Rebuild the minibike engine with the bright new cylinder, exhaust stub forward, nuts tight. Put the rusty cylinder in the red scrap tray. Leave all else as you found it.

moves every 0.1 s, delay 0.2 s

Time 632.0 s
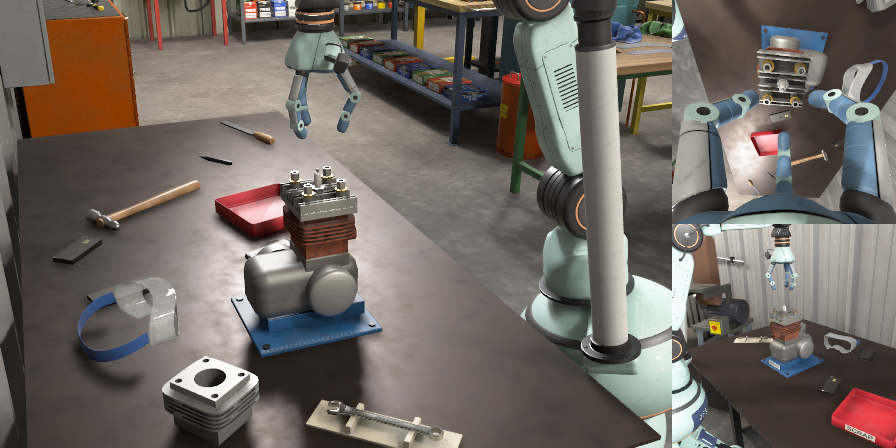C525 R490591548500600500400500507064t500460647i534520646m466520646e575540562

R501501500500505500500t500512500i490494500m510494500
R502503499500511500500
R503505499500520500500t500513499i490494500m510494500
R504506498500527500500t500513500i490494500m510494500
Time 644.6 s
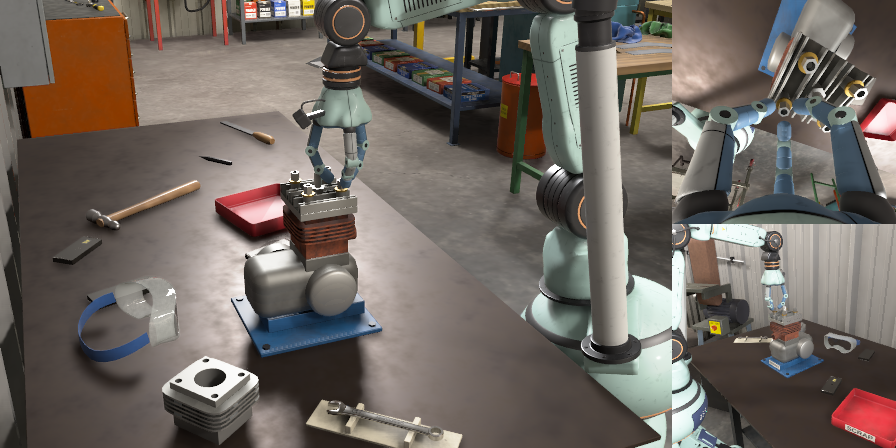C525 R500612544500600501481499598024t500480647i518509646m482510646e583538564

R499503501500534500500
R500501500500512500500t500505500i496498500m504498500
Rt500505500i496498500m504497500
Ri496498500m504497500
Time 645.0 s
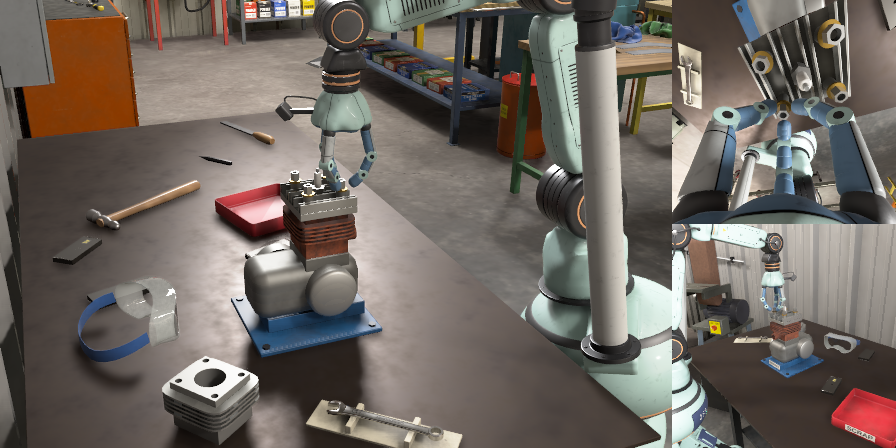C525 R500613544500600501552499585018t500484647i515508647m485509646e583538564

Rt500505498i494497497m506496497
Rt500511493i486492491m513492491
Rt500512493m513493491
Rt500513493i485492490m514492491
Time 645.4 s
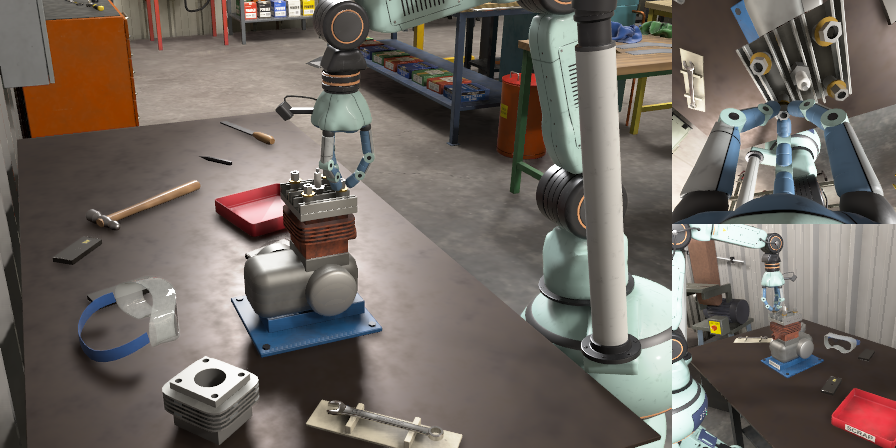C525 R500613544500600501553499585011t500486647i512507647m489506646e583538564

Rt500517490i480488486m519489487
Rt500518489i479488484m520488485
hold
Ri479488484m520488485
hold
hold
R500498500
R501497500
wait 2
R501497501500476500500
R500498501500451500500
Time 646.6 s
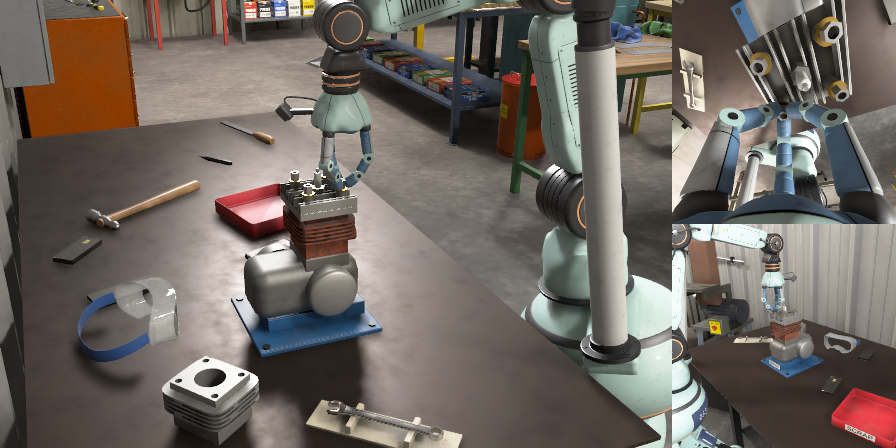C525 R500613544500600501553499585007t500488645i510506645m490505645e583538564

R501498500500441500500
R501497500500441500500
R501497501500441500500
R501498501500442500500
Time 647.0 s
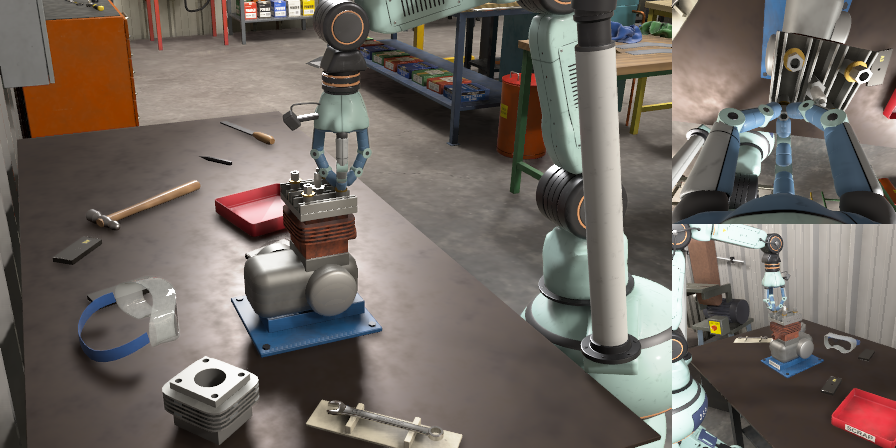C525 R500613544500600501486499599007t500488645i510506645m490505645e583538564

R501498500500441500500i480486484
R501497501500441500500
R501497501500440500500
R501498501500441499500
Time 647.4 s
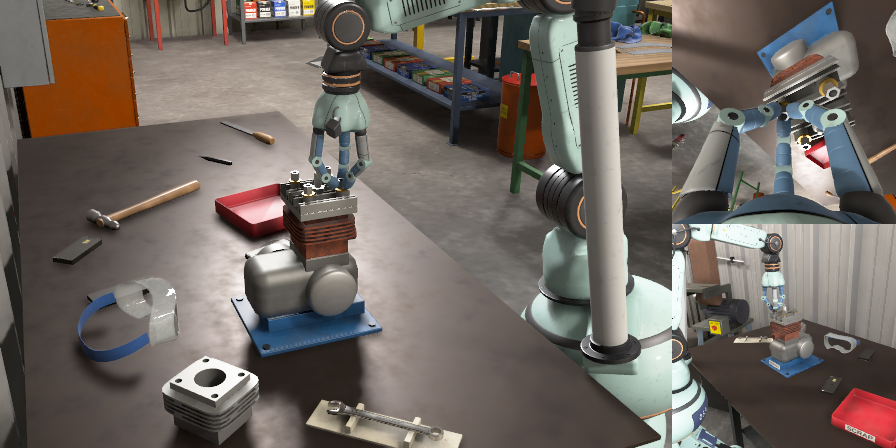C525 R499613544499600501410499543007t500488645i510506645m490505645e584538564

R501498501500442499500
R501498501500440500500
R501498501500440500500
R501498501500441500500
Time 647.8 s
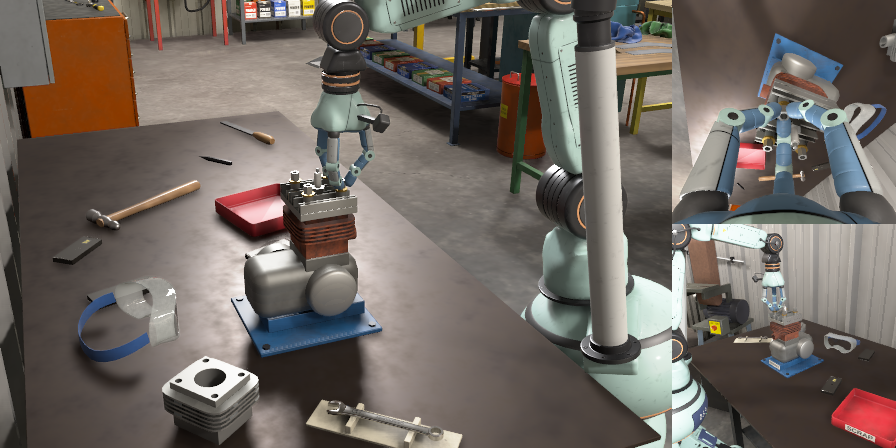C525 R499613544499600500410499457007t500488645i510506645m490506645e584538564

R501498501500442500500
R501498501500441500500
R501498501501442500500
R501498501501441500500
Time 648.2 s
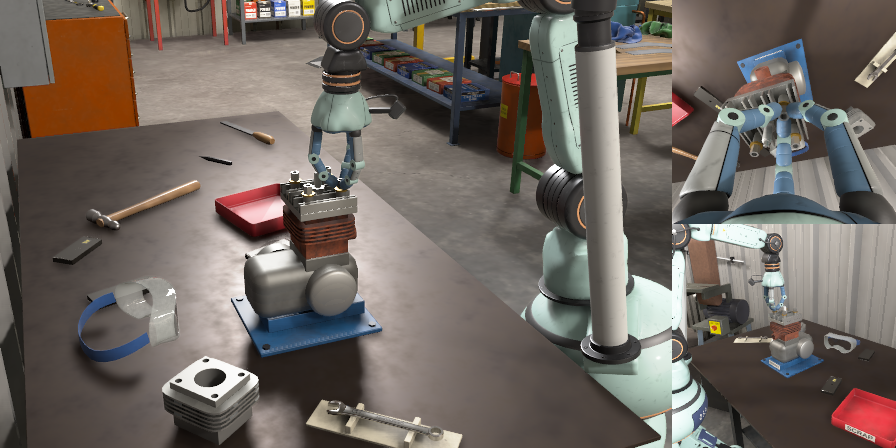C525 R499613544499600500466500406007t500488645i510506645m490506645e584538564

R501498501500441500500
R501498501500442500500
R501498501500441500500
R500498501500441500500
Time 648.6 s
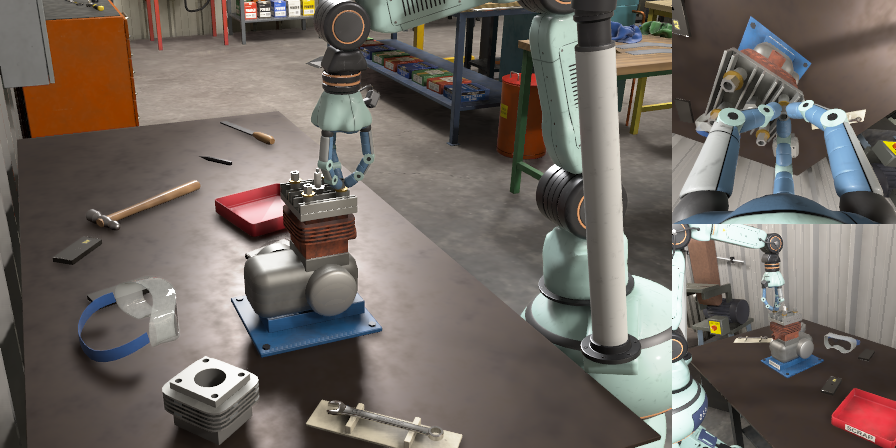C525 R500613544499600500552501414007t500488645i510506645m490505645e584538564

R500498501500441500500
R500498501500445500500t500513492i485489489m516491489
R500498501500465500500t500505498i495496497m506497497
R500498501500488500500t500499500i501501500m499500500
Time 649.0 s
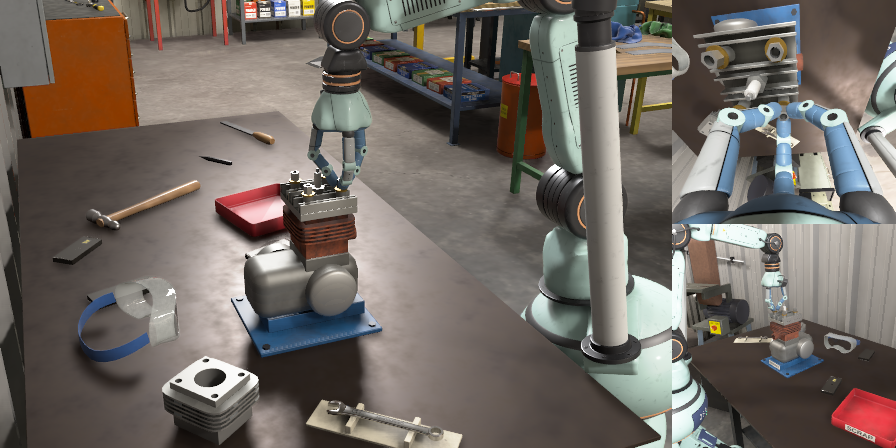C525 R500613544499600500600501495007t500488645i510506645m490505645e583538564

Rt500497500i503502500m497501500
Rt500496500i504502500m497502500
hold
Rt500498500
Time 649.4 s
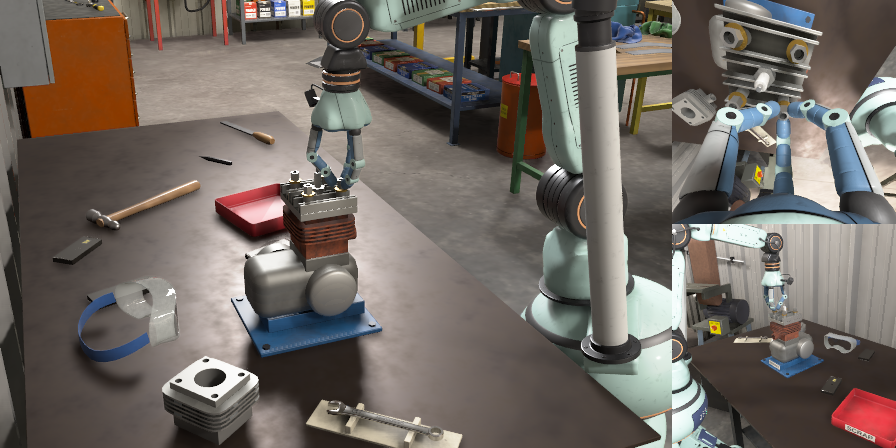C525 R500613544499600500600501505012t500486646i511507645m487507645e584538564

Rt500498500i502501500m498501500
Rt500498501i503501501m498502501
Rt500497501i503501501m497502501
Ri503501501
Ri502501501
Rt500499500
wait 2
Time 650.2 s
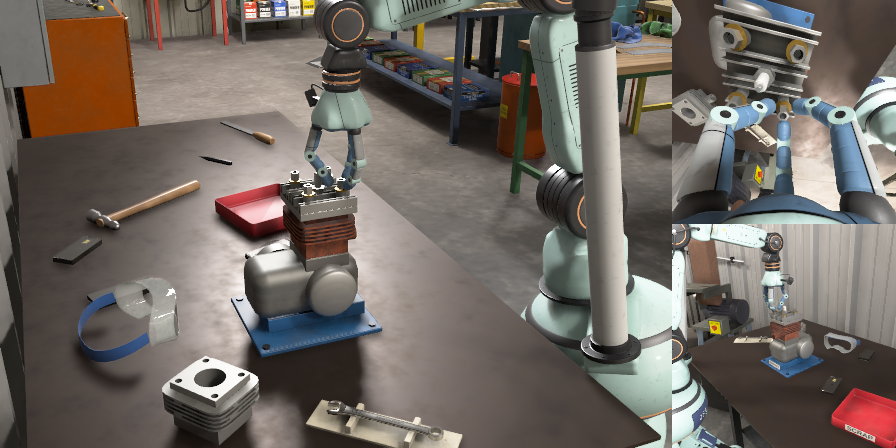C525 R500613544500600500600500505024t500480647i518510646m483510646e584538564

hold
R500501499
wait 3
R500498501500524500500
R500495501500549500500
R500495500500558500500
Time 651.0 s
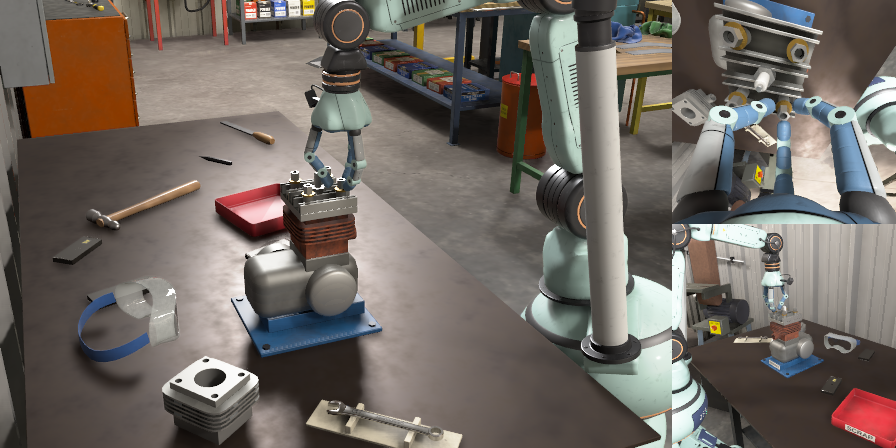C525 R500613544500600500600500505024t500480647i518510646m483510646e583538564

R500497499500558500500
R500499500500559500500
R500500500500560500500
R500500500500559500500
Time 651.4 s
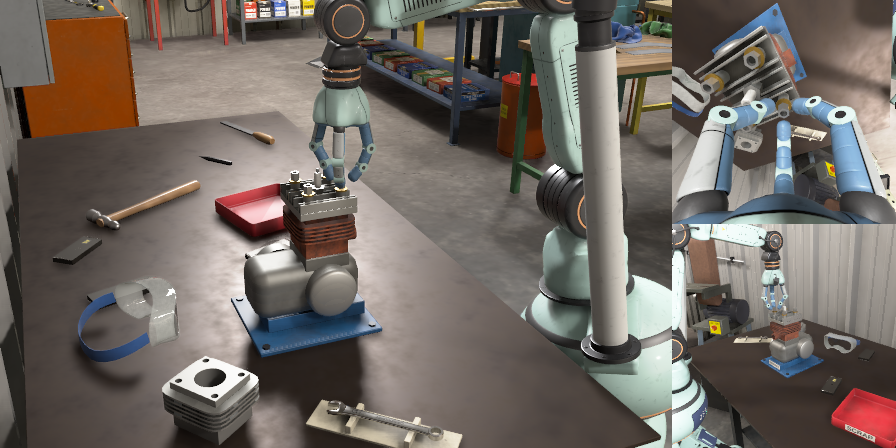C525 R500611544499600500574501432024t500480647i518510646m483510646e584538564

R500500500500558500500
R500500500500559500500
R500500500500558500500
R500500500500559500500
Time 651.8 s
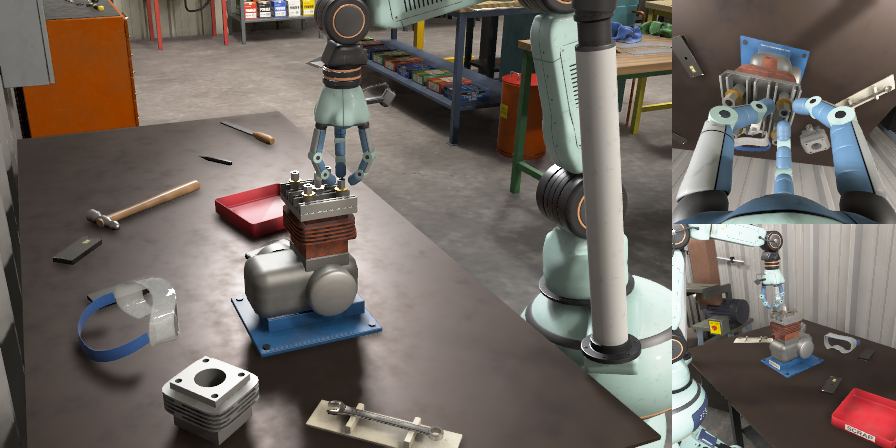C525 R500611544499600501483500401024t500480647i518510646m483510646e584538564

R500500500500559500500
R500500500500559500500
R500500500500560500500
R500500500499560500500
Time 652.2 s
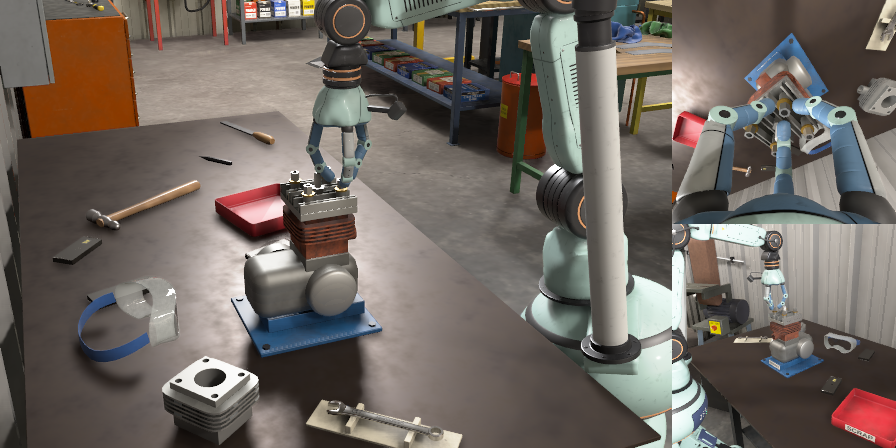C525 R500611544499600501419500441024t500480647i518510646m483510646e584538564

R500500500499559500500
R500500501500559500500
R500500500500560500500
R500500500500559500500
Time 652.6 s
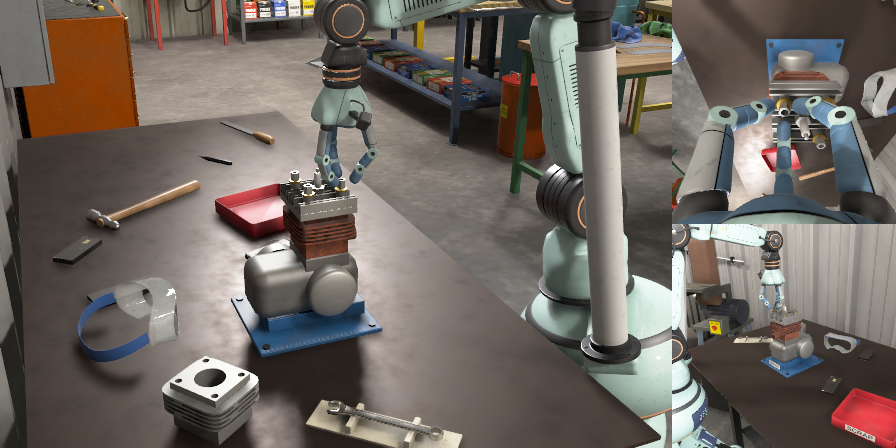C525 R500611544499600500403499526024t500480647i518510646m483510646e584538564

R500500500500559500500
R500501500500558500500
R500502500500559500500
R500504500501559500500
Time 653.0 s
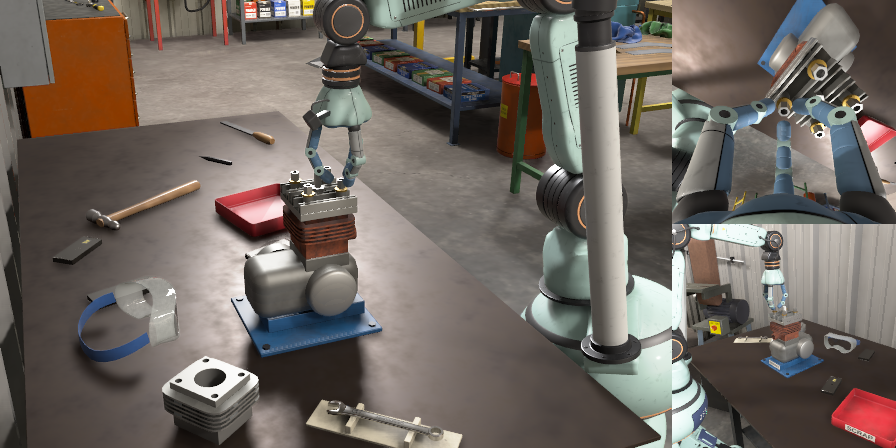C525 R500611544500600501460499592024t500480647i518510646m483510646e584538564

R500506501501555500500t500505500i496500501m504498501
R500504500500534501500
R500501500500513501500t500505500m504498500
R500499500500502500500t500505500i495498500m505497500
